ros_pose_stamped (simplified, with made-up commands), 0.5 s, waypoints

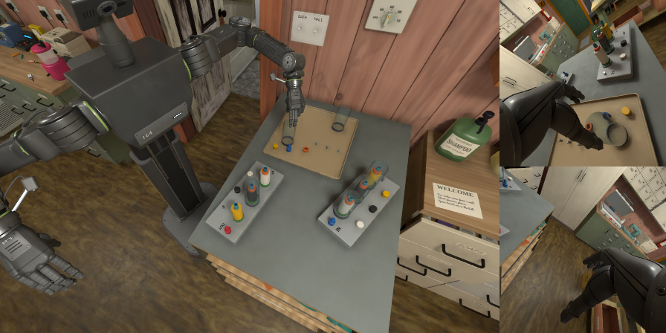R 323 -382 1174, 0 0 -100, 100 0 0, 81, tips 13 -10 103, 18 89 104, 3 90 105, -11 90 102, -24 88 86. L 343 407 1020, 0 -1 -100, -74 68 -1, 74, tips 13 4 105, 20 -82 106, 6 -82 105, -8 -34 55, -18 -32 50. Base. Camera 697 -198 1651, -41 41 -81, 75 67 -4
right_pose: {position: {x: 0.3225, y: -0.3820, z: 1.1741}, orientation: {x: -0.707, y: -0.707, z: 0.001, w: 0.001}}
right_gripper: {position: 0.0806}
right_thumb: {thumb_x: 0.0125, thumb_y: -0.0104, thumb_z: 0.1033}
right_index: {index_x: 0.0177, index_y: 0.0890, index_z: 0.1043}
right_middle: {middle_x: 0.0033, middle_y: 0.0896, middle_z: 0.1053}
right_ring: {ring_x: -0.0105, ring_y: 0.0899, ring_z: 0.1022}
right_little: {little_x: -0.0237, little_y: 0.0879, little_z: 0.0858}
left_pose: {position: {x: 0.3426, y: 0.4072, z: 1.0202}, orientation: {x: 0.403, y: -0.915, z: 0.003, w: 0.001}}
left_gripper: {position: 0.0737}
left_thumb: {thumb_x: 0.0127, thumb_y: 0.0039, thumb_z: 0.1049}
left_index: {index_x: 0.0200, index_y: -0.0824, index_z: 0.1056}
left_middle: {middle_x: 0.0055, middle_y: -0.0824, middle_z: 0.1054}
left_ring: {ring_x: -0.0080, ring_y: -0.0336, ring_z: 0.0550}
left_little: {little_x: -0.0178, little_y: -0.0324, little_z: 0.0496}
base: {forward: 0.0000, left: 0.0000, turn_left: 0.000}

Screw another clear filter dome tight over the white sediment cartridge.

right_pose: {position: {x: 0.3231, y: -0.3822, z: 1.1739}, orientation: {x: -0.707, y: -0.707, z: 0.001, w: 0.001}}
right_thumb: {thumb_x: 0.0125, thumb_y: -0.0103, thumb_z: 0.1033}
left_pose: {position: {x: 0.3400, y: 0.4160, z: 1.0042}, orientation: {x: 0.422, y: -0.907, z: 0.000, w: -0.001}}
left_gripper: {position: 0.0733}
left_thumb: {thumb_x: 0.0127, thumb_y: 0.0038, thumb_z: 0.1049}
left_index: {index_x: 0.0202, index_y: -0.0823, index_z: 0.1055}
left_middle: {middle_x: 0.0055, middle_y: -0.0820, middle_z: 0.1054}
left_ring: {ring_x: -0.0080, ring_y: -0.0337, ring_z: 0.0547}
left_little: {little_x: -0.0174, little_y: -0.0324, little_z: 0.0490}
base: {forward: 0.0001, left: 0.0000, turn_left: 0.000}
